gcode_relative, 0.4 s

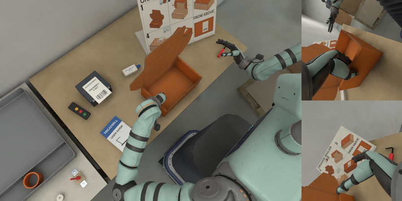R 415 -304 151, 77 63 13, 64 -72 -28, 81, tips 13 -10 103, 18 89 104, 3 90 105. L 449 82 69, 34 0 -94, -1 100 0, 5, tips 13 -30 104, 18 -47 105, 3 -47 105. Base. Camera 284 319 858, 21 -27 -94, -69 -73 5

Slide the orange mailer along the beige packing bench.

T1 G91 G1 X0.0 Y-0.4 Z-0.1
T2 G91 G1 X-13.8 Y-41.6 Z0.6 A0.0 B0.0 C0.0 S0.0
T2 M100 (thumb) -0.2 4.1 2.2
T2 M100 (index) 0.0 -2.8 2.0
T2 M100 (middle) -0.4 -0.9 1.4
